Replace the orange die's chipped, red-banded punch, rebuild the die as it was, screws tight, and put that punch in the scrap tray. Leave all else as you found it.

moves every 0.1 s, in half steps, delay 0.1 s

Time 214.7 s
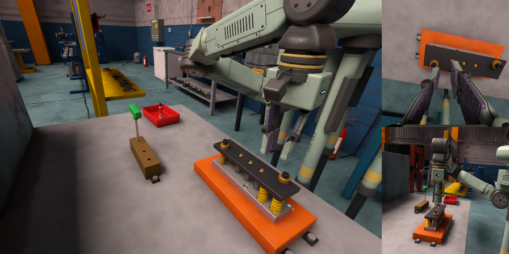C527 R544548329500600500427501568021e506517404

R475494527500384500500e494498533
R478496528500386500500e494498533
R478496528501388502500e497492535
R477498526501386502500e497490537
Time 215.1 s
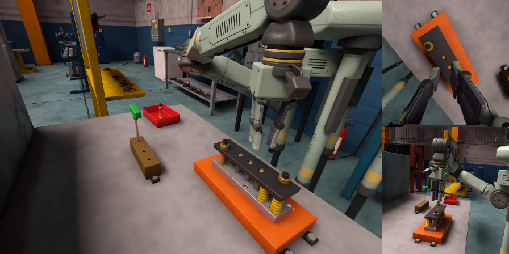C527 R539547335500600500400500490021e504517411

R477500526500388500500e494504532
R477500526500388500500e494506532
R475500527500388500500e497502535
R475502527501386502500e498502532
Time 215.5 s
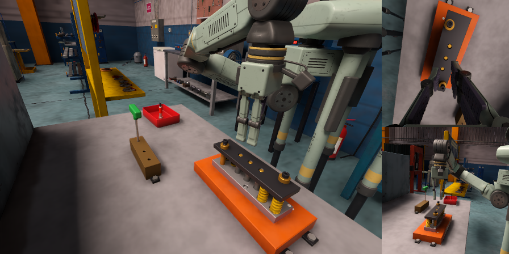C527 R535547340500600500432500427021e503517419

R477504526501386502500e498502532
R477504526500386500500e499498536
R477506526500386500500e502492539
R477508526501386502500e502496539
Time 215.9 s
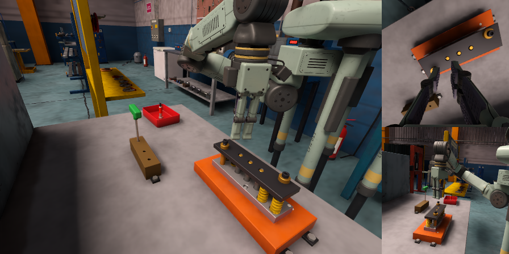C527 R529548346500600500518500402021e502517426

R479514526501384502500e500504534
R482518523500388500500e497514528
R486526515500388500500e497514522
R494530506501396502500e493520511
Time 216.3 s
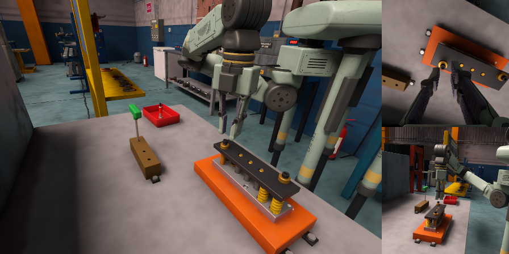C527 R525551351500600500586499448021e502518434

R499530503501418502500e489528499
R500524500500448500500e491528497
R500514500500474500500
R500504500
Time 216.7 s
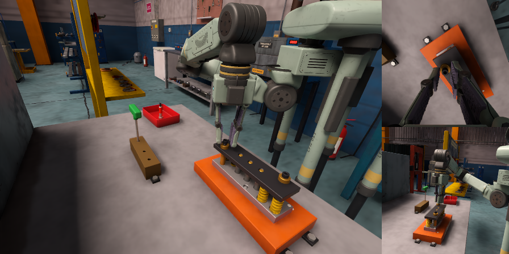C527 R524557352500600500600500498021e501524435

hold
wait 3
R500502500
hold
hold
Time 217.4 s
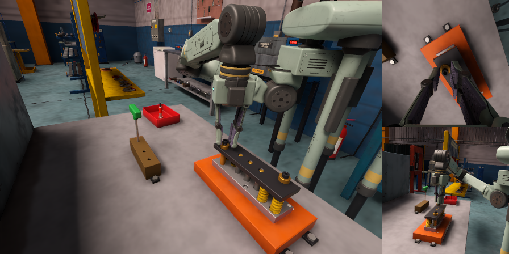C527 R524557352500600500600500499021e500524435

hold
R498500501500516500478
R498500501500536500500
R500500500500566500500
